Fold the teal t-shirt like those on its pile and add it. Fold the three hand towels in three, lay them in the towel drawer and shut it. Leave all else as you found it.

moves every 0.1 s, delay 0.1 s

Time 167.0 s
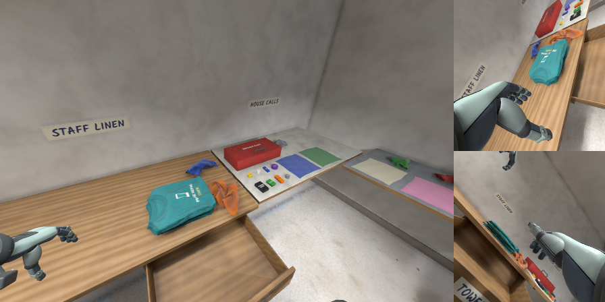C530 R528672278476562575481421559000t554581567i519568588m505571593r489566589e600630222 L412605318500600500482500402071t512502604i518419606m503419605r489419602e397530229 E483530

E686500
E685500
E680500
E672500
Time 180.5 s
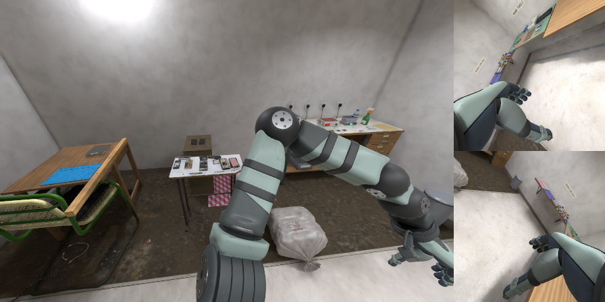C530 R597633143500600500596500528081t513490603i518589604m504590605r490590602e517585100 L611605292500600500408500540071t512502604i518419606m503419605r489419602e527530328 E586530

hold
E495500
E478500
E453499
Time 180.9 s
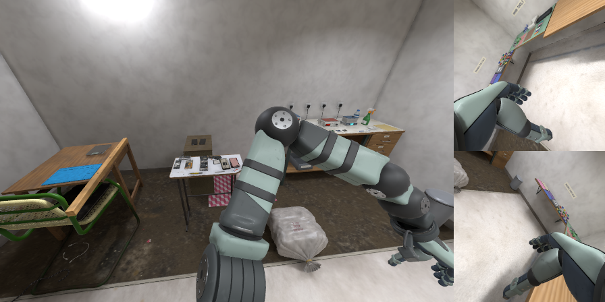C530 R597633143500600500596500528081t513490603i518589604m504590605r490590602e518585100 L610605293500600500408500540071t512502604i518419606m503419605r489419602e526530328 E586530

E423498
E394498
E369498
E351497
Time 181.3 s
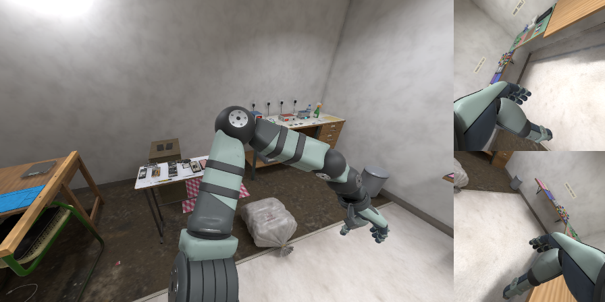C529 R619633180500600500581500559081t513490603i518589604m504590605r490590602e559586113 L582605326500600500400500507071t512502604i518419606m503419605r489419602e491530330 E566530

E337497
E331497
E332497
E339497
